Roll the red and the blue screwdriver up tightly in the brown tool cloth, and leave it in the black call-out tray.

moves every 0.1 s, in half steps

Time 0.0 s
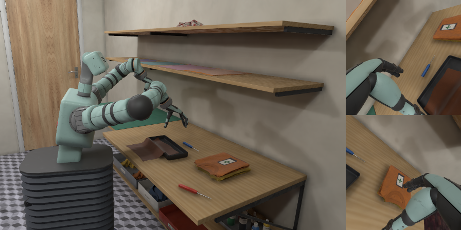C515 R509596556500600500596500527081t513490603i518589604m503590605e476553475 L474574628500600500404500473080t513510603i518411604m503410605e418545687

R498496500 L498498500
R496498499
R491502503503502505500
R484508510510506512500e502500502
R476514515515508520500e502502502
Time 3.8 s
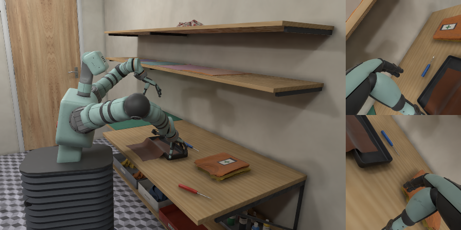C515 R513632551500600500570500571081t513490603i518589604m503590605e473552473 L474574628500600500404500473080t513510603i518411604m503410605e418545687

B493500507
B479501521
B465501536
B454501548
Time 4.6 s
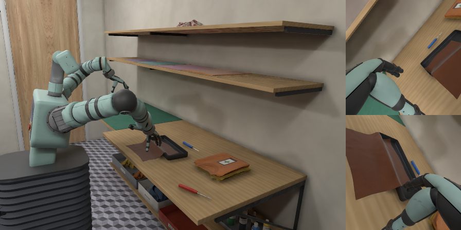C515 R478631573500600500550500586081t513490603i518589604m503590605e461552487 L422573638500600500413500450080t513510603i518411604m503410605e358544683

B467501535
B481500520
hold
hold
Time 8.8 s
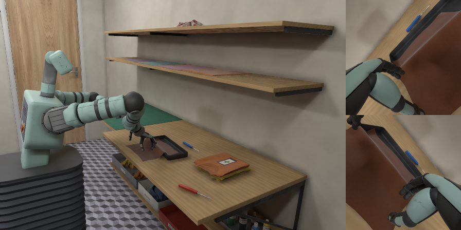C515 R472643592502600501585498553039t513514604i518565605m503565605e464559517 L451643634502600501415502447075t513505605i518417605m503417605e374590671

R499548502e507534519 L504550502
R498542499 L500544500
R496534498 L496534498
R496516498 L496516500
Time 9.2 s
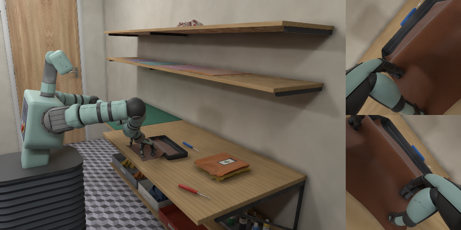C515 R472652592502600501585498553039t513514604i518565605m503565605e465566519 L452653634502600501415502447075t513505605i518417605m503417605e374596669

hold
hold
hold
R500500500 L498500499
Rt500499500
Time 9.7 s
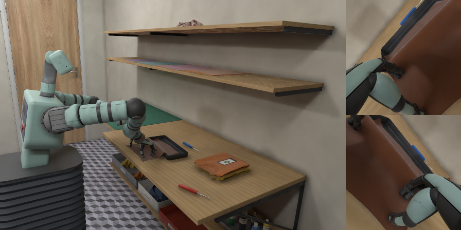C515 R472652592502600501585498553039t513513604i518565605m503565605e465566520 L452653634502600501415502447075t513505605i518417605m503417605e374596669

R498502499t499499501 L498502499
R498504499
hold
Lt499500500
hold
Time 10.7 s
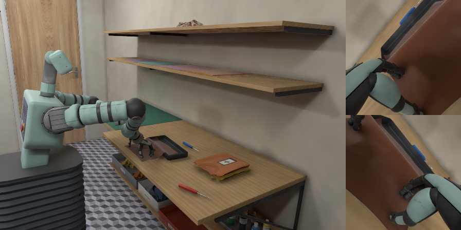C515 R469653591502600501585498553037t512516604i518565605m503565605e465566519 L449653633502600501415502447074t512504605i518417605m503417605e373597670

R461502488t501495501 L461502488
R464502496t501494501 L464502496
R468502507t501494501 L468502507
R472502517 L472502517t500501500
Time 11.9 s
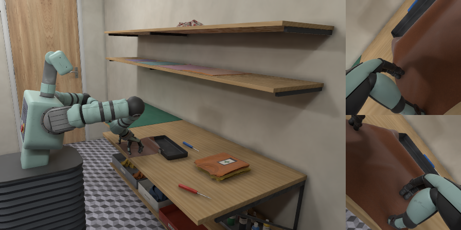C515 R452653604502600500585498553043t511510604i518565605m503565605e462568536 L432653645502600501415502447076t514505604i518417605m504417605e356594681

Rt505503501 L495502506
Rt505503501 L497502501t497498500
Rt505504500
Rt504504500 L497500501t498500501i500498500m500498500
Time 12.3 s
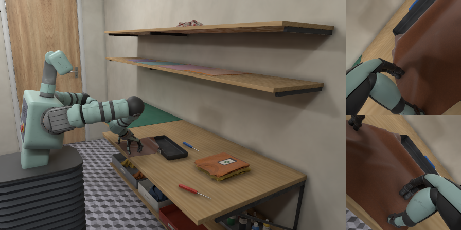C515 R451652604502600501585498553042t513511605i518565605m503565605e462568537 L431653646502600501415502447075t512505604i518417605m504417605e355594682

L497490501t498505499i500494498m500492500
Rt503504500 L500478500t499506499i500495499
L508464502501502498500t500505499m500496500
L519460507500504500500t502503500
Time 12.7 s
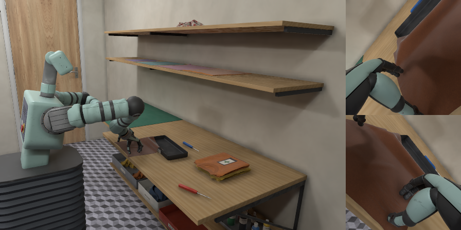C515 R451652605502600501585498553040t514512605i518565605m503565605e462568537 L432649647502600501415502447080t511510603i518411604m503410605e355592682

Rt502504500 L537474516500506500500
L552488521500508500500e523492489
R500502500 L552498521500508500500
Rt501503500 L543504516501506498500
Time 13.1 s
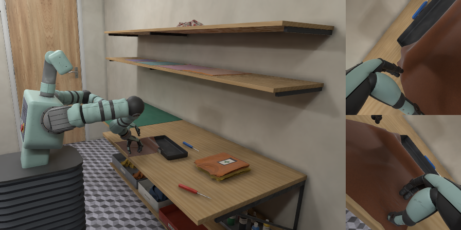C515 R451652605502600501585498553039t514514605i518565605m503565605e462568537 L442646651501600501412502452080t513511603i518411604m503410605e359589680

L525516508
L510524503
Rt500502500 L500528500
L498528499500500500500
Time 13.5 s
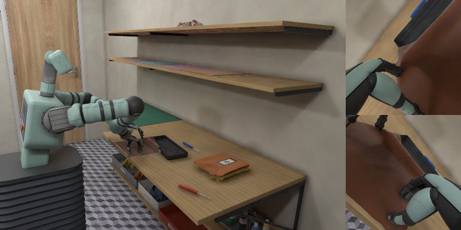C515 R451652605502600501585498553039t514514605i518565605m503565605e462568537 L445651652502600501412502453080t513511603i518411604m503410605e360593679

L498516499
hold
Rt499501499
hold
R499502502t499501500 L497500501
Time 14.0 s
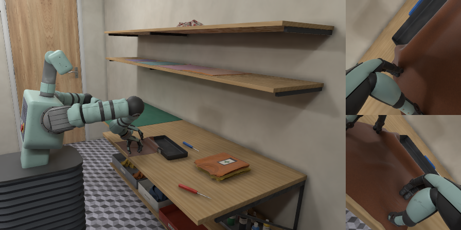C515 R451653605502600501585498553039t514514604i518565605m503565605e462568537 L445653652502600501412502453080t513511603i518411604m504410605e361594679

R490502515 L488500516
R481502531 L480500532500498500500t500499500
R476502540 L476500541
R476502541 L475500543500498500500
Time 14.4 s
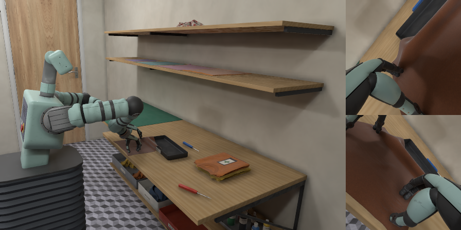C515 R448653610502600501585498553038t510515604i518565605m503565605e460569543 L442653658502600501412502452080t513511603i518411604m504410605e356593681

R476502541t503499500 L473500542500496500500t499498500
R476502540 L473500542
R475502539t504499500 L475500543500498500500e470488512
R475500539t505499501 L475500543500496500500t499500500m499501501e472486511
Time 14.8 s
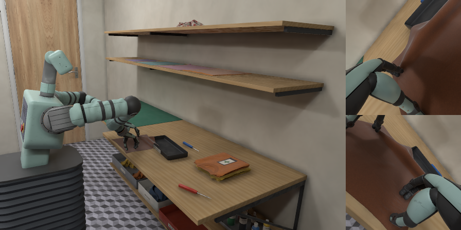C515 R443653619502600500585498553039t510514604i518565605m503565605e456571551 L437653668502600501413503451080t513510602i518411604m504410605e348591684

R476500540t505499501e476506540 L476500541t499502499
R476500540t504499501 L476500541t498504498m499502501
R476502540 L473500542499498502500
R476502540 L473500542499496502500t500501500
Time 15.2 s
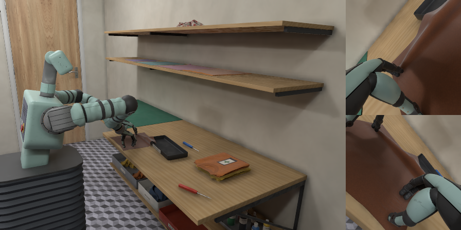C515 R438652628502600500585498553040t513513605i518565605m503565605e451572559 L432653677502600501414503449080t512513601i518411604m504409605e342589686

R476502540 L476500541t501498502m499503500
R476502540 L476500541499496502500
R475502539 L476500541t501498502
R475502539 L473500542500496500500
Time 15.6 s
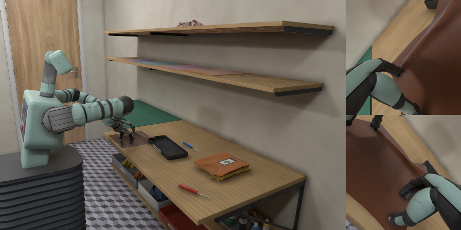C515 R433652637502600500585498553040t513513605i518565605m503565605e445574566 L427653686502600501415502447080t513512603i518411604m503411605e336587687

R476502540 L474500541m500501500
R476502540 L476500541t499498501
R477502538 L475500543500498500500
R479500534 L476498540500496500500
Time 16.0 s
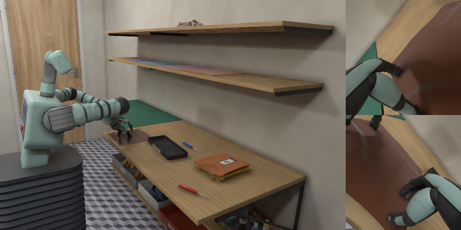C515 R429652646502600500585498553040t513513605i518565605m503565605e439577572 L421653695502600501416502446080t514512603i518411604m503412605e330585688

R485486522 L484484523t499497501m500499501
R495468506 L495466506t499497501
R499444497t499500499e502462496 L499442497t500499500m500499500
R500430496 L500430496t500501500
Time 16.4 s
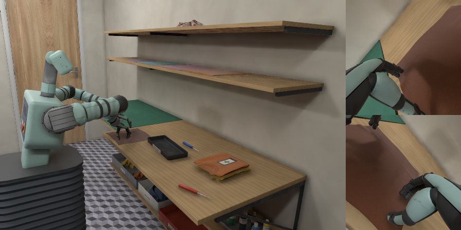C515 R427646649502600501585498553040t515513605i518565605m503565605e437573574 L420647699502600501417502445080t513509604i518411604m503411606e327581688

R497438496t498500499 L497438496
R497454496t498500500 L497456496
R501476498 L501476498
L501490498
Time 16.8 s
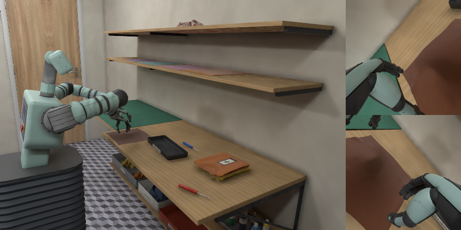C515 R427636649502600501585498553040t513513604i518565605m503565605e437567572 L419637699502600501417502445080t513510603i518411604m503411605e326577688

hold
hold
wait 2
L500498496
R500496496
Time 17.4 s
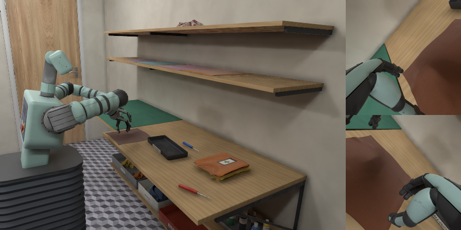C515 R427637649502600501585498553040t513513604i518565605m503565605e437567572 L419637699502600501417502445080t513510603i518411604m503411605e326577688

L500496496
hold
hold
hold
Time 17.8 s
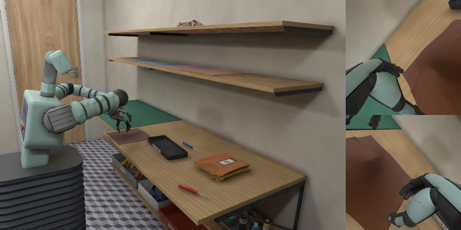C515 R427636649502600501585498553040t513513604i518565605m503565605e437567572 L419637698502600501417502445080t513510603i518411604m503411605e326577688

B502498497
B507492487
B515482472
R508500493 B523473458
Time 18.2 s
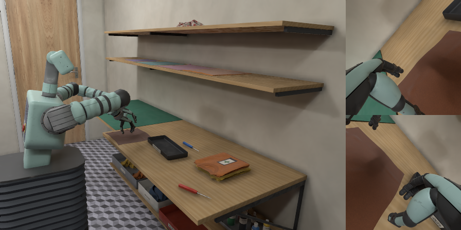C515 R438636642503600500588497548040t513513604i518565605m503565605e443567566 L434637692503600500413503450080t513510603i518411604m503411605e337577687

L512498492501500503500 B529466447
B533460438
B535455432
B537453429
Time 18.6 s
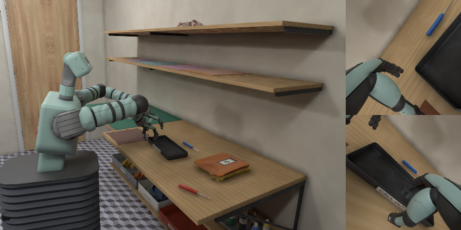C515 R478637612502600500595498530040t513513604i518565605m503565605e466567539 L483637662502600500405502468080t513510603i518411604m503411605e383577677

B537454430
B535456433
B531461440
B527467449
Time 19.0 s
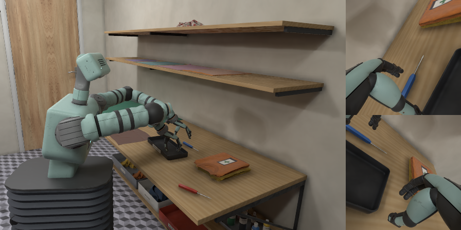C515 R509637575502600500599498511040t513513604i518565605m503565605e483566505 L524637623502600500401502487080t513510603i518411604m503411605e431577657

B521475461
B513484475
B505493489
hold
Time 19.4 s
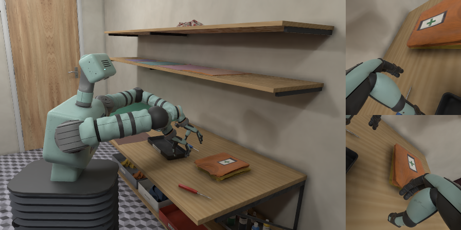C515 R517636561502600500600498504040t513513604i518565605m503565605e488566490 L536637608502600500400502493080t513510603i518411604m503411605e449576646

hold
R500498500500502500500
hold
hold
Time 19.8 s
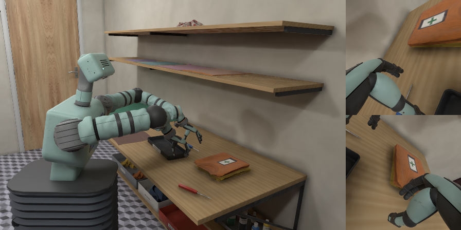C515 R517637562502600500600498504040t513513604i518565605m503565605e488567490 L535637609502600500400502493080t513510603i518411604m503411605e449577646

hold
hold
hold
hold
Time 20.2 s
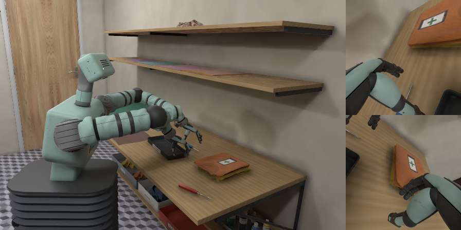C515 R517636562502600500600498504040t513513604i518565605m503565605e488567490 L535637609502600500400502493080t513510603i518411604m503411605e449577646

R499496484 L497494486500508500500t500494501i500502501m500502500
R500494472 L494492472500518500500t500488501i500508501m500508500
R500492464 L491488457500526500500t500485501i500512501m500512500
R499490460 L490486447500534500500t500487500i500512500m500512500
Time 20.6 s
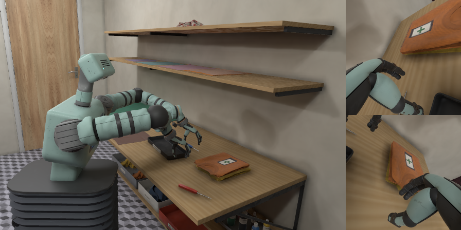C515 R517636556502600500600498504040t513513604i518565605m503565605e490565486 L534636602502600499400502509065t513498605i518421606m503420605e449577646

R501490454 L490488445502536500500t500489500i500510500m500512500
R500490446 L490490445500536500500t500494500i500509500m500511500
R500492442 L490490445500538500500t500496500i500504500m500505500
R502492440 L490490445500538500500i500504500m500504500
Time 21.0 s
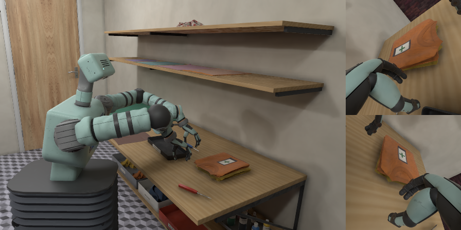C515 R518634544503600500600497504040t513513604i518565605m503565605e492562475 L532634590502600500407502537047t513490605i518430606m503431605e452577644

R502492440 L488492445500538500500t500495500i500501500m500500499
R500494442 L488496443500538500500t500499500i500502500m500502500
R500496442 L490496445500536500500t500496500i500502500m500502500
R502496442 L490496445500536500500t500502500i500501500m500501501
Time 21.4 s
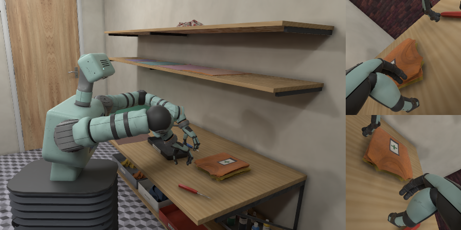C515 R519634532502600500600498504040t513513604i518565605m503565605e492560463 L530634578502600500421502562042t513487605i518433606m503433605e456579641

R502498440 L488498443500538500500
R500498440 L488498443500538500500
R500498440 L490496443500536500500t500501500
R500496442 L490496445500536500500
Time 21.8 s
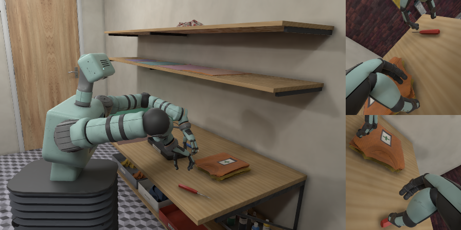C515 R519634519502600500600498504040t513513604i518565605m503565605e491559451 L528634566501600499442502581044t513489605i518433606m503432606e462582637

R500496442 L490496445500536500500
R500498442 L490496443500538500500
R502498442 L488498443500538500500
R502498442e481494449 L488498445502536500500
